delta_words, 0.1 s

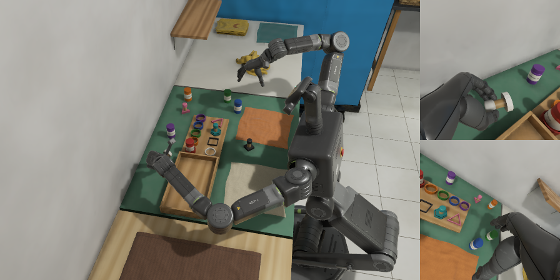R 186 1077 1466, 0 100 0, -92 0 39, 96, tips 15 -12 123, 21 106 124, 4 106 125, -13 107 122, -28 104 102. L -223 1252 1131, 28 77 57, 89 0 -45, 18, tips 15 -29 124, 24 -60 125, 6 -65 125, -10 -40 61, -21 -39 54. Base. Camera 1327, -1 71 71, 100 1 0

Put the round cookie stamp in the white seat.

R right 0 tipaway 0 L right 13 up 26 away 1 tipnear 4 cw 3 tipleft 5 close 15t502484495i499508497m501506497r500499497l500500499
